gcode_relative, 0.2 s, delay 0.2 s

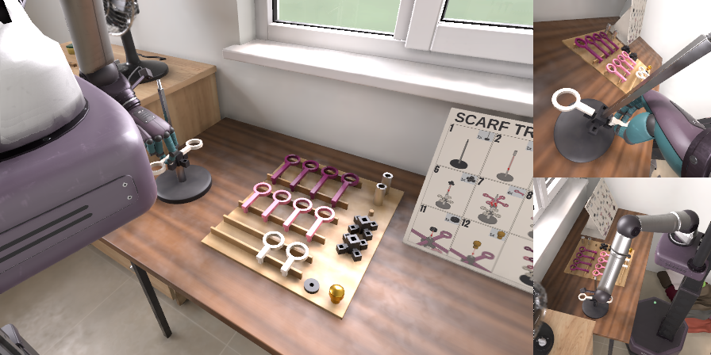R 342 335 118, 3 0 -100, 29 -96 1, 7, tips 15 35 124, 24 57 125, 6 58 125, -10 42 56, -22 42 51. Base. Camera 51 -325 563, 55 57 -61, 70 -71 -3

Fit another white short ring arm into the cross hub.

G91 G1 X0.0 Y-0.6 Z-4.5 A0.0 B0.0 C0.0 S0.0
